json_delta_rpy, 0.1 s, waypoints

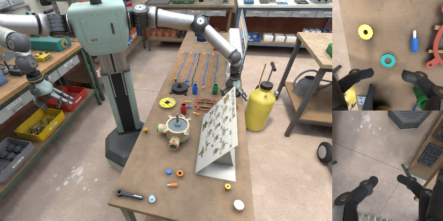R 453 -298 292, 1 0 -100, -1 100 0, 36, tips 0 -28 145, 23 99 133, 0 26 147, -23 101 131. L 369 751 53, 0 0 -100, -48 -88 0, 47, tips 0 34 129, 23 -103 129, 0 -31 130, -23 -103 129. Base. Camera 1289 108 857, -74 15 -65, 24 97 -5

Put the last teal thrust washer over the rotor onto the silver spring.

{"right": {"position": {"x": 0.1, "y": -0.4, "z": -0.2}, "thumb": {"thumb_x": 0.0, "thumb_y": 0.3, "thumb_z": 0.0}, "index": {"index_x": 0.0, "index_y": 4.1, "index_z": -4.0}, "middle": {"middle_x": 0.0, "middle_y": 0.6, "middle_z": 0.0}, "ring": {"ring_x": 0.0, "ring_y": 1.8, "ring_z": -1.2}}, "left": {"position": {"x": -0.9, "y": 0.2, "z": -22.0}, "rotation": {"roll": 0.0, "pitch": -0.1, "yaw": -0.4}, "grip": 0.37, "thumb": {"thumb_x": 0.0, "thumb_y": 0.4, "thumb_z": -0.1}, "index": {"index_x": 0.0, "index_y": 0.0, "index_z": -0.8}, "middle": {"middle_x": 0.0, "middle_y": -0.3, "middle_z": 0.1}, "ring": {"ring_x": 0.0, "ring_y": 0.0, "ring_z": -0.8}}, "base": {"forward": 0.0, "left": 0.4, "turn_left": 0.0}}
